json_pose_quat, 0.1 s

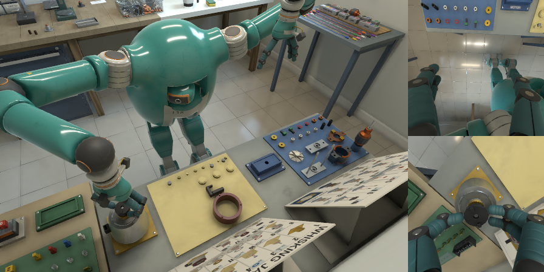R 487 -347 108, -1 0 -100, 62 79 -1, 39, tips 0 -29 129, 12 26 131, -12 28 131. L 259 314 274, 0 0 -100, 0 -100 0, 126, tips 0 75 145, 12 -74 147, -12 -74 147. Base. Camera 849 -295 709, -61 32 -72, 46 89 1
{"right": {"position": [0.487, -0.347, 0.108], "rotation": [0.003, -0.327, -0.945, 0.003], "gripper": 0.039, "thumb": [0.000, -0.029, 0.129], "index": [0.012, 0.026, 0.131], "middle": [-0.012, 0.028, 0.131]}, "left": {"position": [0.259, 0.314, 0.274], "rotation": [0.000, -1.000, -0.001, 0.002], "gripper": 0.126, "thumb": [0.000, 0.075, 0.145], "index": [0.012, -0.074, 0.147], "middle": [-0.012, -0.074, 0.147]}, "base": [0.000, 0.000, 0.000]}

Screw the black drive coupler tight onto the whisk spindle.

{"right": {"position": [0.487, -0.347, 0.109], "rotation": [0.002, -0.326, -0.945, 0.003], "gripper": 0.041, "index": [0.012, 0.028, 0.131], "middle": [-0.012, 0.029, 0.131]}}
